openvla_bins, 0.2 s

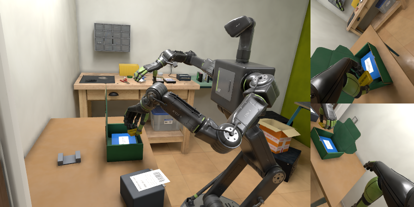R -59 -129 1315, -39 87 29, -74 -11 -67, 96, tips 15 -20 118, 21 113 120, 4 114 121, -12 115 117, -28 112 96. L -86 113 932, -32 93 18, 41 31 -86, 34, tips 15 -20 125, 21 -69 126, 4 -69 125, -12 -62 121, -28 -65 109. Base. Camera 547, 5 -95 -32

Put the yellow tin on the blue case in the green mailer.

128 128 128 128 128 128 254 128 128 128 128 128 128 128 128 128 128 128 128 128 128 128 114 117 158 128 116 125 51 128 127 127 128 128 128 128 128 128 128 128 128 128 128 128 128 128 128
